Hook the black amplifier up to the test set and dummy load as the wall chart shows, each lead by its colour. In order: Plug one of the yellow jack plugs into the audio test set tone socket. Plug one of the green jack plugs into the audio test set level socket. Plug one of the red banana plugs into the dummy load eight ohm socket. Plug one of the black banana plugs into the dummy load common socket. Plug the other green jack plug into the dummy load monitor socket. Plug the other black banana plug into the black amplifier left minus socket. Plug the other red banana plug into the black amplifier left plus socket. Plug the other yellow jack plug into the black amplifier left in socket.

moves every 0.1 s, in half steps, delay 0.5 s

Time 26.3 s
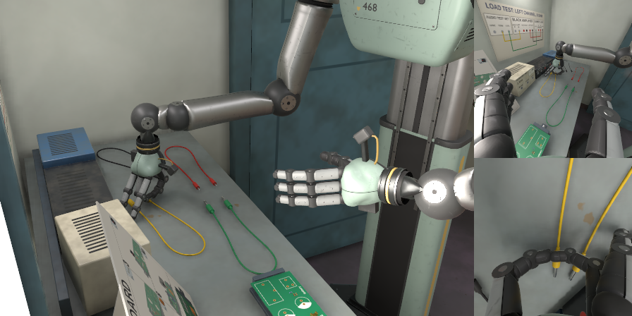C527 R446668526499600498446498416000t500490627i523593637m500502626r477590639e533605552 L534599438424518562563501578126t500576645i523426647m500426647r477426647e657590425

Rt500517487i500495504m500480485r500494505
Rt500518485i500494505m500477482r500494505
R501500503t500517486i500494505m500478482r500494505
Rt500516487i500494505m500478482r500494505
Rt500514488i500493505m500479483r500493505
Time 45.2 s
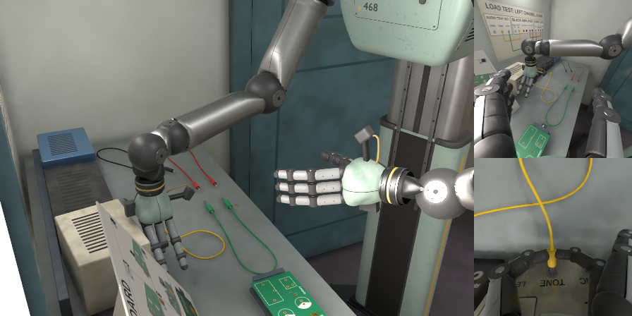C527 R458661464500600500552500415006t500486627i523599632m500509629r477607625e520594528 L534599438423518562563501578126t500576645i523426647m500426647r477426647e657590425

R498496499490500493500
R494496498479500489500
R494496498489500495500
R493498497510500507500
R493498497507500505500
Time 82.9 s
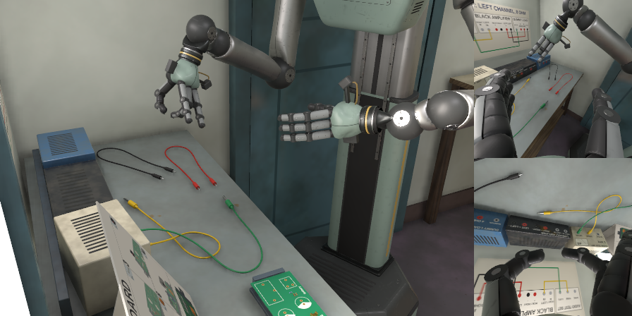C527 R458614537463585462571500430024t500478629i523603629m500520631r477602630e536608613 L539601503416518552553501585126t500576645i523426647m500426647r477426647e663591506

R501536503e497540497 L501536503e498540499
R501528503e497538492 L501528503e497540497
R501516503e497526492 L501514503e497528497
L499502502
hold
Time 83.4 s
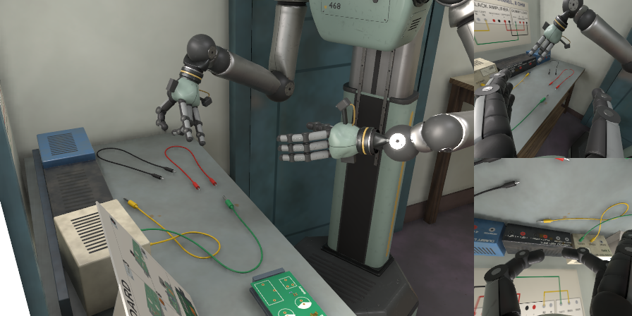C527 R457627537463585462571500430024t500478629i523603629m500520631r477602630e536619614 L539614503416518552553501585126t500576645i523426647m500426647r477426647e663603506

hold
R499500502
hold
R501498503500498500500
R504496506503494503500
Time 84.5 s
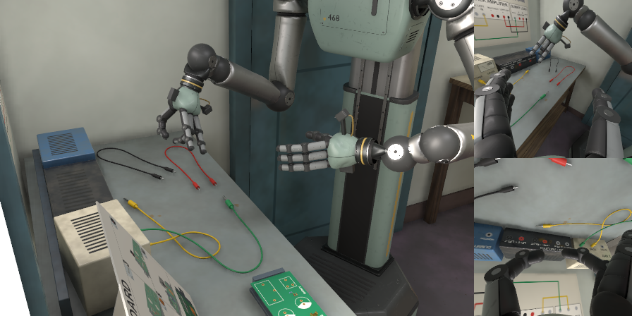C527 R458630537463585462573501431024t500478629i523603629m500520631r477602630e536625612 L539618503416518552553501585126t500576645i523426647m500426647r477426647e663609506

R534492521523452518500e503504523
R535492519521450518500e502502520
R536492517520450515500e502502520
R534492517518454514500e503500519
R532494516515460511500e502500516
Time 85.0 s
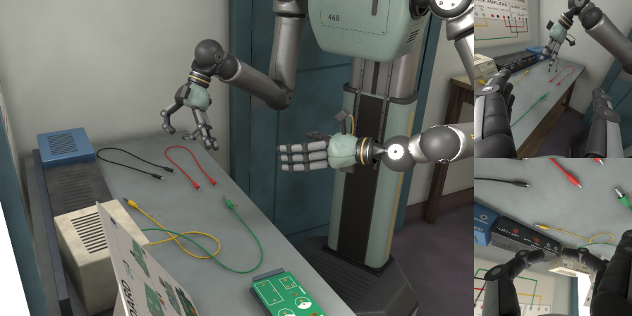C527 R465628541465586464590522463024t500478629i523603629m500520631r477602630e537626619 L539618503416518552553501585126t500576645i523426647m500426647r477426647e663609506

R527496514511466509500e501502513
R522496509508474506500e501500509
R514496508507484505500
R507498505503492503500
hold
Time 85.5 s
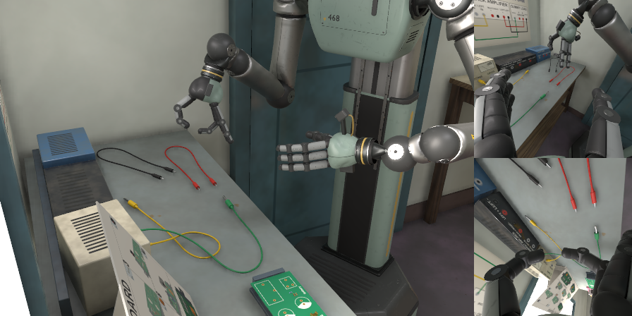C527 R474626546468588465592538512024t500478629i523603629m500520631r477602630e538626625 L539618503416518552553501585126t500576645i523426647m500426647r477426647e663609506

L501498503
hold
hold
R498510504502500496500m500499499r500501499
R496528509505502493500t500502499i500498501m500495498r500499500
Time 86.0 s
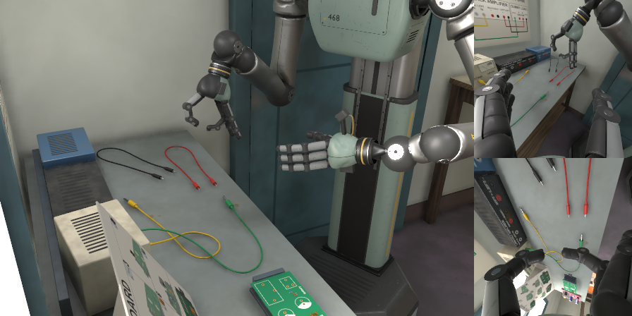C527 R478626547470589465586541530024t500478629i523603629m500520631r477602630e538626627 L539618503416518552553501585126t500576645i523426647m500426647r477426647e662609506

R492550514508504491500t500501500i500499500m500498500r500501499
R488570519512504488500i500499500m500497499
R485586520515504485500t500504499i500497503m500494498r500500499
R483594519519504482500t500501501i500501500m500501501r500504496
R485586511524502480500m500502501
R484576502527502477500r500503498
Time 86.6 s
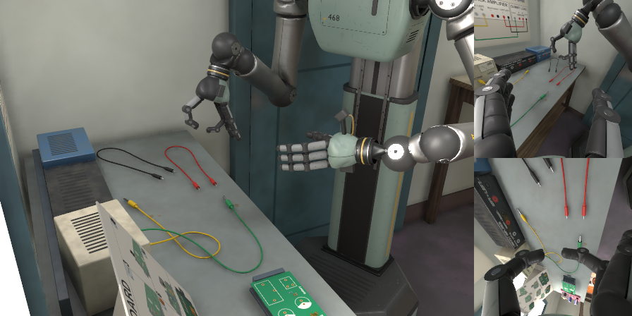C527 R478629548472590466587538530023t500479629i523603629m500519630r477601631e540627626 L539618503416518552553501585126t500576645i523426647m500426647r477426647e663609506

R484558496525502478500t500499500i500501499
R488544493521500481500r500504497
R492528494517500486500
R494516498510500491500r500502498
R498506499503500497500
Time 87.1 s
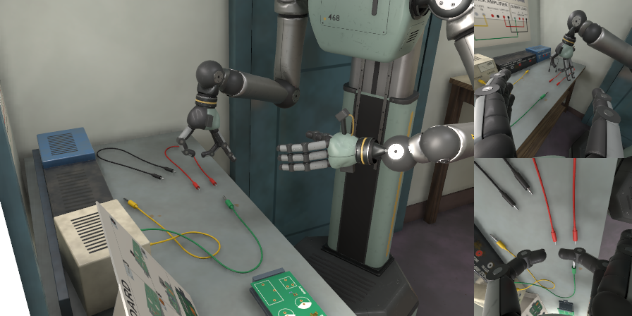C527 R474654552489598485593515532019t500481629i523602630m500517630r477599632e538626621 L539618503416518552553501585126t500576645i523426647m500426647r477426647e663609506

hold
R501498503500500500500r500502498
hold
Rr500503497
R500500500
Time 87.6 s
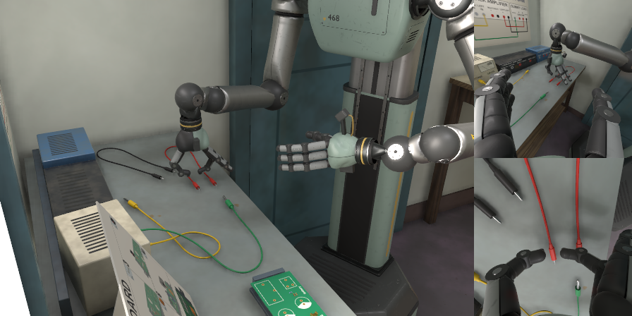C527 R472664551503600501594496533021t500480629i523601630m500518630r477601630e531624614 L539618503416518552553501585126t500576645i523426647m500426647r477426647e663609506

R501502498
R502504494
R503504493
R503504493
R503506493
R502506494
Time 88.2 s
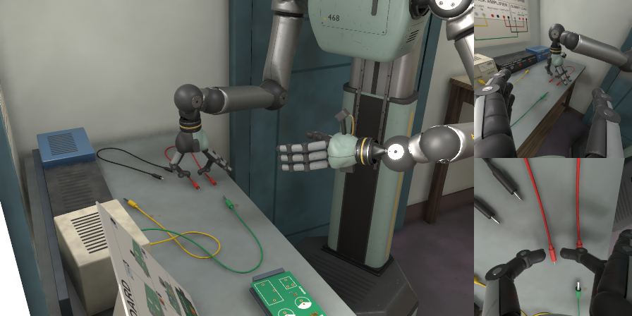C527 R472664551504600501594496533021t500480629i523601630m500518630r477601631e531624614 L539618503416518552553501585126t500576645i523426647m500426647r477426647e663609506

R502504494
R502504494500502500500
R503506499
R502510501
R501510503
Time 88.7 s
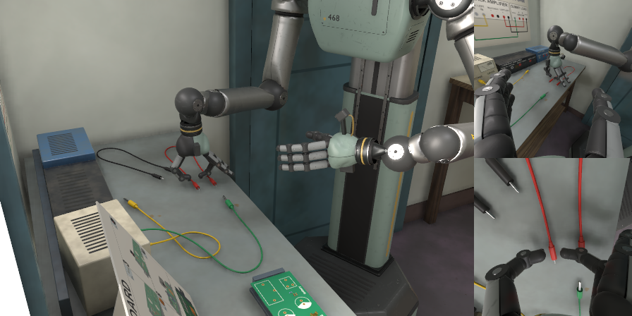C527 R473666548504600501594496533021t500480629i523601630m500518630r477601631e531624613 L539618503416518552553501585126t500576645i523426647m500426647r477426647e663609506

R499510502
R499510502
R501508503
R501508503
R500510500
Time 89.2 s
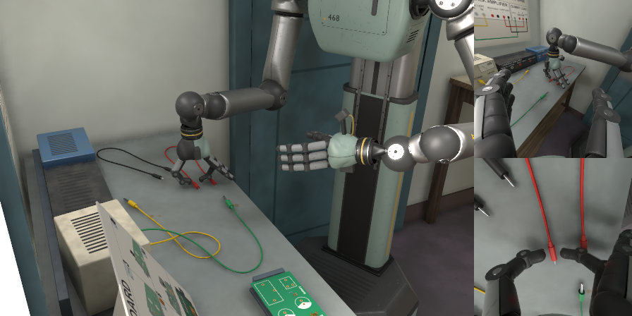C527 R473668547504600501595496532021t500480629i523601630m500518630r477601631e531624612 L539618503416518552553501585126t500576645i523426647m500426647r477426647e663609506

R501498503
hold
hold
hold
R500498500
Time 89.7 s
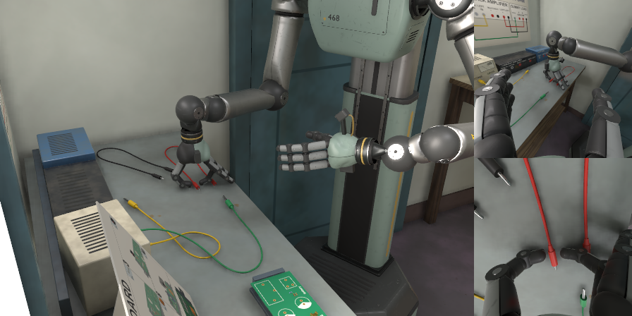C527 R473670547503600501595496532020t500481628i523601630m500518630r477601631e531624612 L539618503416518552553501585126t500576645i523426647m500426647r477426647e663609506

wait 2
R499500502
R499502502
hold
R501502503
hold
Rt500499501
Rt500500501m500499500r500502498
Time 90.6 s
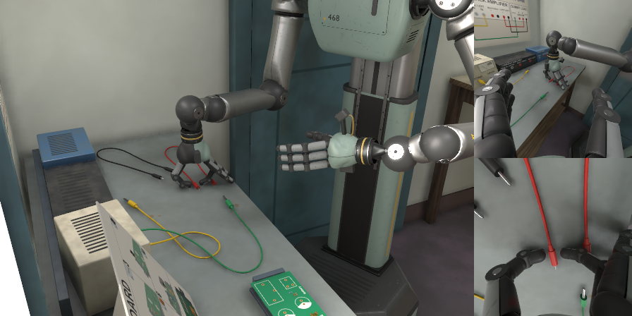C527 R473670547503600501595496532020t500480628i523601630m500518630r477601631e531624612 L539618503416518552553501585126t500576645i523426647m500426647r477426647e663609506

Rt500504501m500496500
Rm500495500
Rm500495500
Rt500503500m500495500
Rt500503500m500495500
Rm500495500
Rt500503500m500495500
Rt500501499i500501499m500497498
Rt500507495i500499501m500487491r500500499
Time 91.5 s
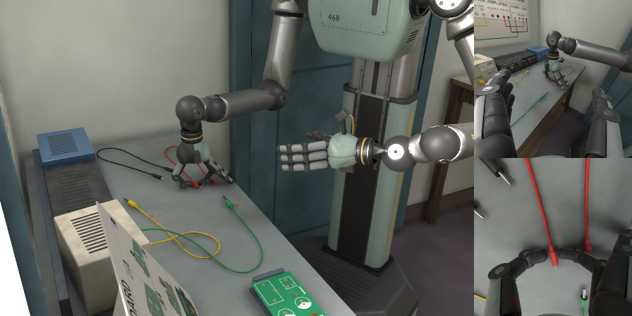C527 R473670547503600501595497532011t500484629i523601630m500513630r477600632e531624612 L539618503416518552553501585126t500576645i523426647m500426647r477426647e663609506

Rt500514491i500496503m500478483r500497502
Rt500516490i500493506m500476481r500495504
Rt500517490i500493506m500476482r500494505
Ri500494505r500494505
Ri500493505r500494505
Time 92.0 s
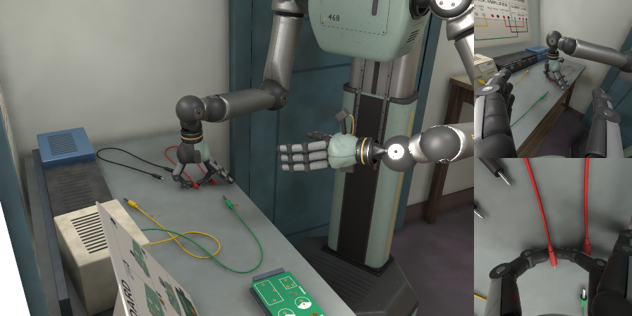C527 R473670547503600501595496532006t500486628i523601631m500509630r477599632e531624612 L539618503416518552553501585126t500576645i523426647m500426647r477426647e663609506

Ri500493505m500475481
hold
Rt500515490i500503498r500504497
Ri500512490r500510492
Ri500514486r500512489
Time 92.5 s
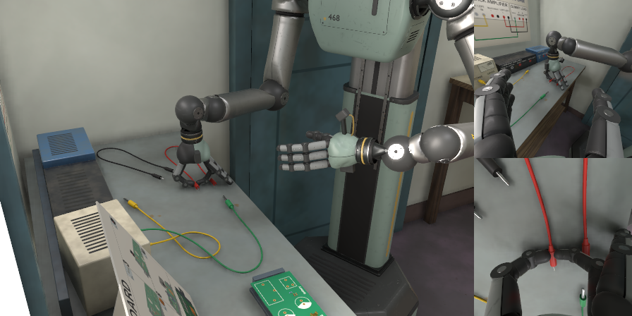C527 R473670547505600501595495532003t500488627i523596635m500508629r477595635e531624612 L540618503416518552553501585126t500576645i523426647m500426647r477426647e663609506

Ri500512488r500512488
Ri500504496r500504496
Ri500499501r500500501
Rr500498502
hold
hold
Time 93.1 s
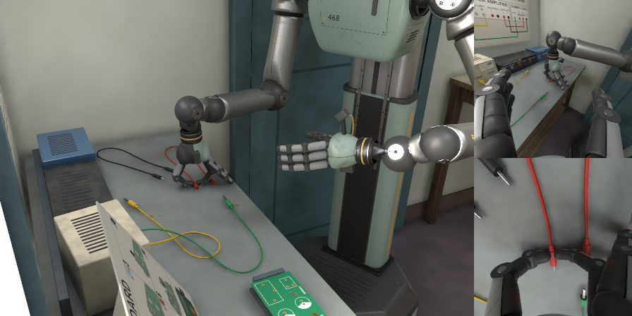C527 R473670547504600501595495532003t500488627i523602630m500508630r477600632e531624612 L539618503416518552553501585126t500576645i523426647m500426647r477426647e663609506

hold
R501492503
R499480502
R496462505498504506500
R489448511494508508500
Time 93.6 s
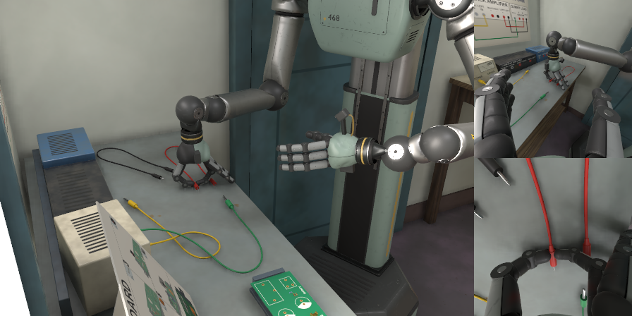C527 R473670547504600501595496532003t500488627i523602630m500508630r477601630e531624612 L539618503416518552553501585126t500576645i523426647m500426647r477426647e663609506

R480440522487516514500
R470438531482524523500
R460440537476532527500
R455442540471534527500
R455444540469534526500
R452446541470536524500
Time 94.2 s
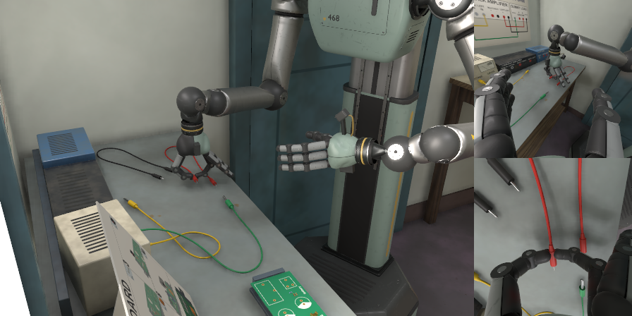C527 R472663548500600499596500529003t500488627i523602630m500508630r477601631e531624614 L539618503416518552553501585126t500576645i523426647m500426647r477426647e663609506

R446456545472538519500
R440468548474540511500
R433482550479544504500
R430492553484548497500
R427502554487546490500
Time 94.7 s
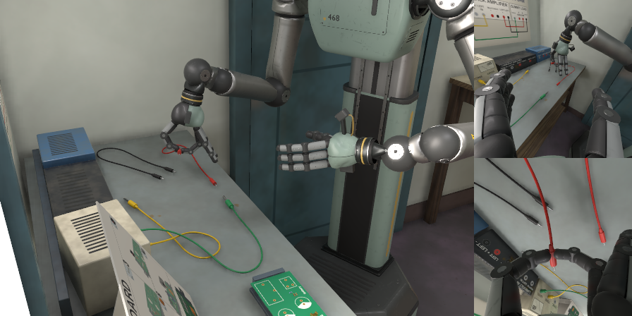C527 R459645558470593478596529493003t500488627i523602630m500508630r477601631e536626629 L539618503416518552553501585126t500576645i523426647m500426647r477426647e663609506

R430510553489544485500
R435520546492542477500e432488480
R437526545498538469500e417482480
R443534541501534461500e409474479
R447538538505534458500e405466479
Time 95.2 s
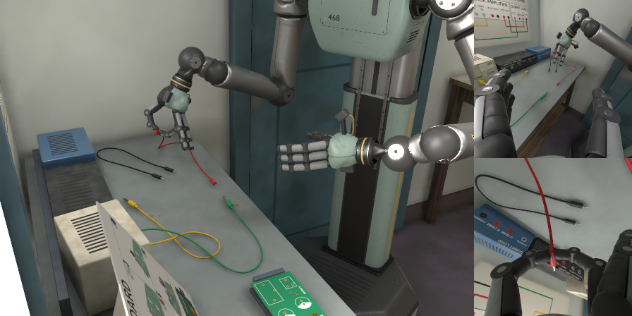C527 R441639572456587476582528450003t500488627i523602630m500508630r477601631e535626625 L539618503416518552553501585126t500576645i523426647m500426647r477426647e663609506

R446540536506532459500e404460481
R445540531508530462500
R446536520508524471500
R449532509506516481500
R456526496504510491500
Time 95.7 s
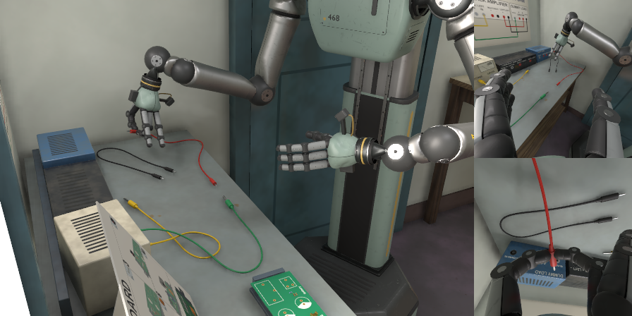C527 R425646583472595485564507424003t500488627i523602630m500508630r477601631e519622620 L539618503416518552553501585126t500576645i523426647m500426647r477426647e663609506

R465518490
R476510490
R485502494
R493498497
R496498498
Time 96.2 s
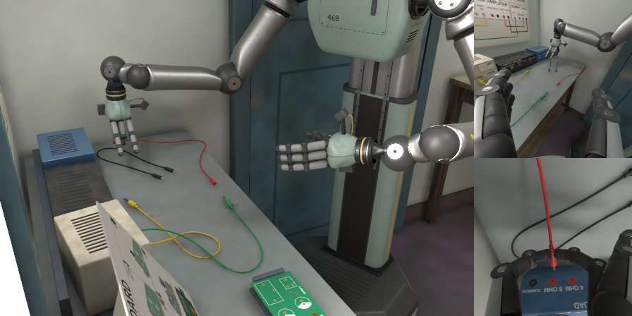C527 R409658589502600495542495410003t500488627i523602630m500508630r477601631e493608612 L539618503416518552553501585126t500576645i523426647m500426647r477426647e663609506

hold
hold
hold
hold
hold
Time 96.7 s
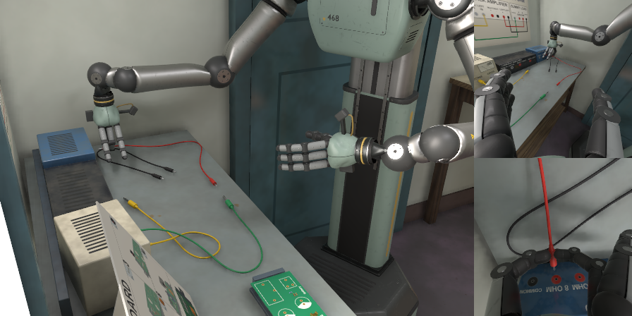C527 R404660587502600495542495409003t500488627i523602630m500508630r477601631e489604610 L539618503416518552553501585126t500576645i523426647m500426647r477426647e663609506

hold
hold
R504496502
R504496500
hold
R502498501
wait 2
R500498500
R498498499
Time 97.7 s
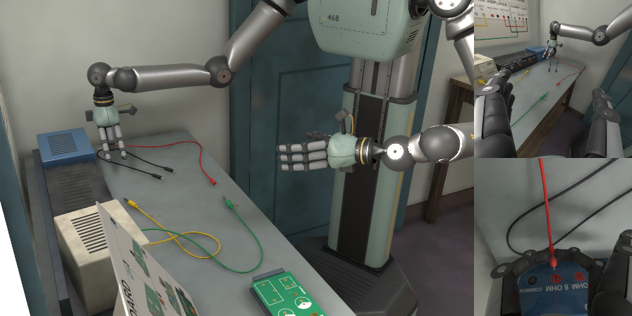C527 R404660586502600495542495409003t500488627i523602630m500508630r477601631e489604609 L539618503416518552553501585126t500576645i523426647m500426647r477426647e663609506

R494498498
R493498497
R493498495
R493498495
R493496497500500500500
R493496497
R493498497498500499500
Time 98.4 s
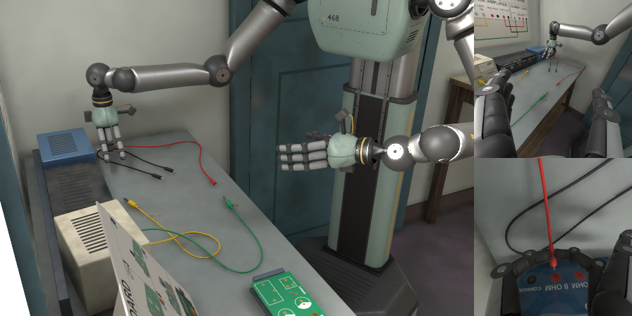C527 R403660586502600495542495409003t500488627i523602630m500508630r477601631e489603609 L539618503416518552553501585126t500576645i523426647m500426647r477426647e663609506

R493500497
R493498497496500498500
R493496497496500498500
R494496498496498498500
R494496498494496498500
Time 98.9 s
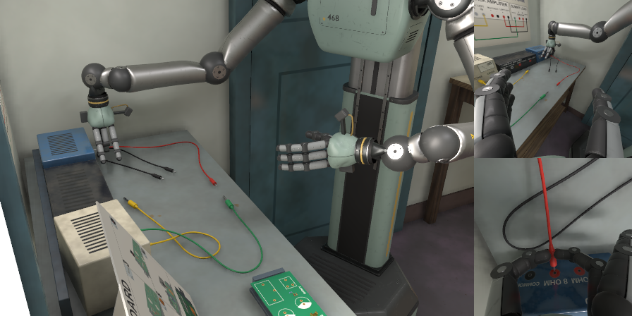C527 R400661584502600495542494409003t500488627i523602630m500508630r477601631e486600607 L539618503416518552553501585126t500576645i523426647m500426647r477426647e663609506

R494498498494496499500
R494496498494494499500
R494496498494494498500
hold
hold
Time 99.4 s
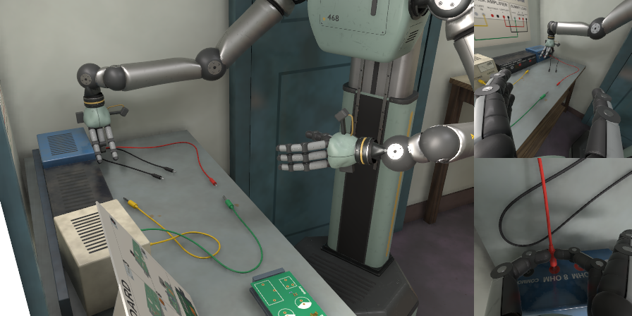C527 R398661583505600491543490410003t500488627i523602630m500508630r477601631e483596606 L539618503416518552553501585126t500576645i523426647m500426647r477426647e663609506

hold
R500496500499500502500
hold
hold
R500496500498500499500
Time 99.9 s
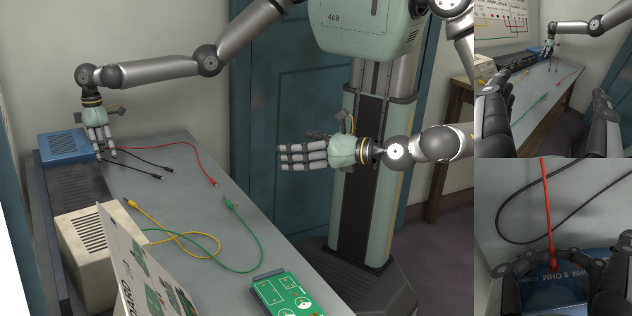C527 R397661583506599488546486412003t500488627i523602630m500508630r477601631e481594605 L539618503416518552553501585126t500576645i523426647m500426647r477426647e663609506

R497496501486504492500
R496496500472508488500
R494496498467508497500i500501500
R493494497469508511500r500497503
R494492499485508524500r500494505
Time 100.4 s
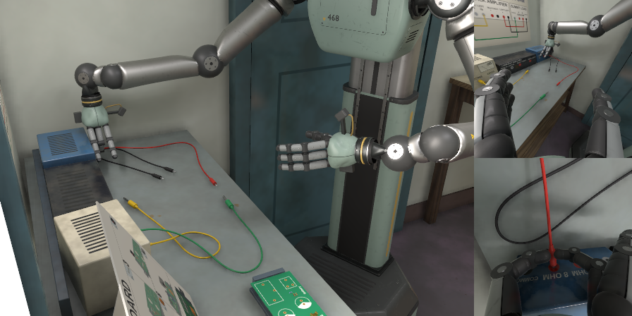C527 R397661583506599487546486412003t500488627i523602630m500508630r477601631e481595605 L539618503416518552553501585126t500576645i523426647m500426647r477426647e663609506

R494492498501508533500i500501500r500492506
R495492496509508536500i500499502r500493506
R495490496510506539500i500499501r500494505
R493488495510504539500i500500501r500494505
R492488494508504538500
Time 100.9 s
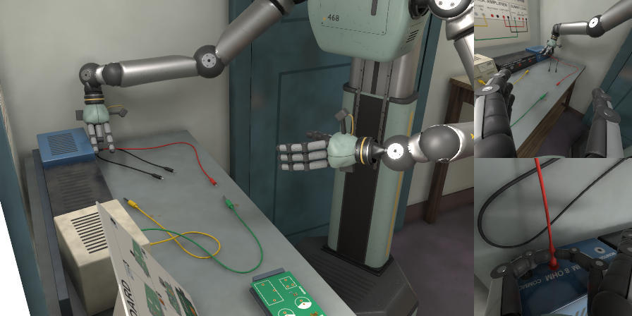C527 R397661582504593464541466416003t500488628i523601630m500508630r477600632e482595604 L539618504416518552553501585126t500576645i523426647m500426647r477426647e663609506

R491486496491504531500
R492488499475504522500
R489490500467504510500
R489490500467502497500
R489488500471500486500
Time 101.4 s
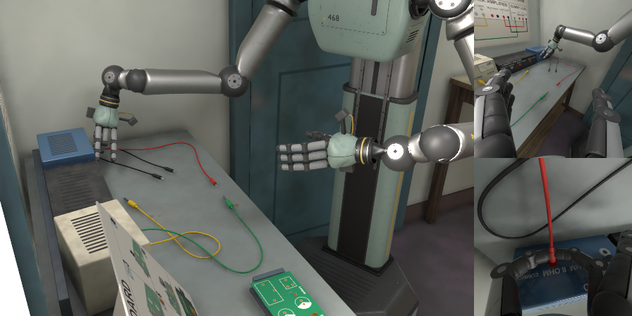C527 R396661582469591472545488412004t500487629i523602630m500509631r477593638e503611600 L539618503416518552553501585126t500576645i523426647m500426647r477426647e663609506

R489490500480498481500
R490490498501498492500
R491490496523500508500r500512491
R493492495532502516500r500515487
R495492496532502516500r500515487
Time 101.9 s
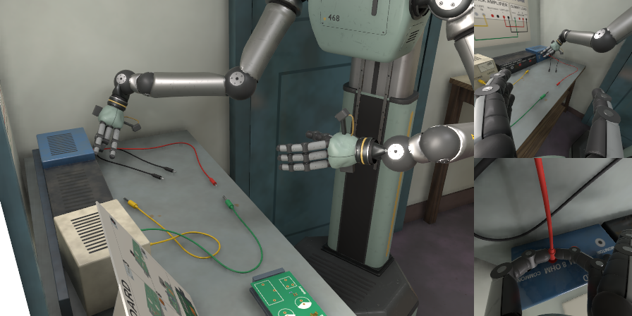C527 R396661581466580450544466417004t500487629i523601630m500509631r477590639e502605590 L539618503416518552553501585126t500576645i523426647m500426647r477426647e663609506

R497492497519500510500r500508493
Rr500502498
R497492497501500503500r500497502
hold
hold
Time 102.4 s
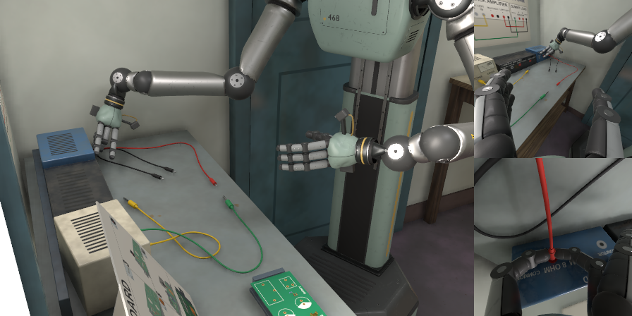C527 R395661582465586462545480413004t500487629i523601630m500509631r477599632e504608594 L539618503416518552553501585126t500576645i523426647m500426647r477426647e663609506

R496492498497500501500
R494492499488500497500
R494492499477500492500
R491492501468500489500
R491494501470500489500
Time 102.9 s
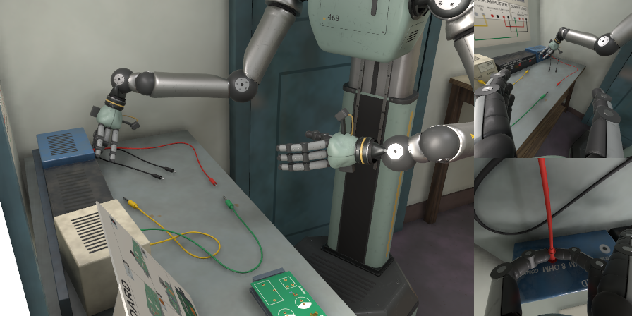C527 R395661582463587467545486412004t500487629i523601630m500509631r477601630e506611597 L539618503416518552553501585126t500576645i523426647m500426647r477426647e663609506

R494494499496500500500
R494492498521500511500
R494492498532500516500r500494506
R495494496533500519500
R495494496530500517500
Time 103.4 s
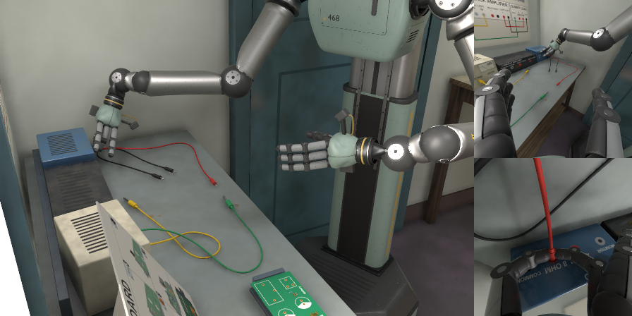C527 R395661581470581449543464417004t500487629i523601630m500509631r477601630e500605592 L539618503416518552553501585126t500576645i523426647m500426647r477426647e663609506

R493494495523502512500r500493505
R493494497501502503500r500491507
R489494500477500492500r500492506
R489494500469502487500
R489494500466502483500
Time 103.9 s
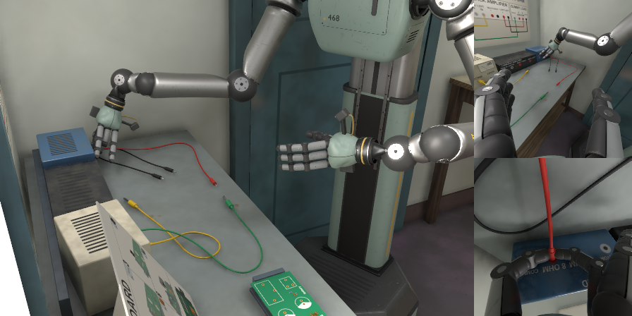C527 R394661582461587469546489412004t500487629i523601630m500509631r477600632e506611597 L539618503416518552553501585126t500576645i523426647m500426647r477426647e663609506

R491494501466504483500r500503497
R491494501469504487500r500503498
R491494501480504491500r500501500
Rr500495504
hold
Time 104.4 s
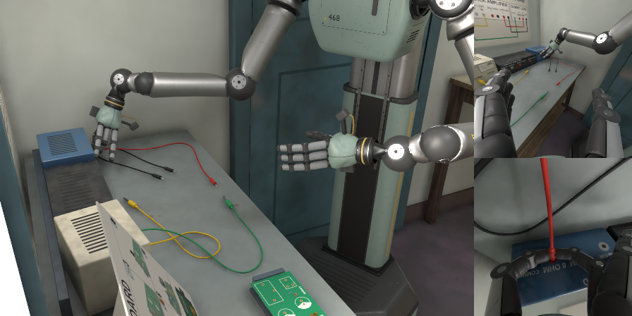C527 R394661581465584459547478414005t500487629i523601630m500509631r477595635e505610595 L540618503416518552553501585126t500576645i523426647m500426647r477426647e663609506

R492494499r500496503
R500498500500500500500t500512492m500480486r500498501
R497496501500502500500t500504498m500492496r500500501
R494494499501504498500t500499500m500499500r500501499
R492494499m500501500
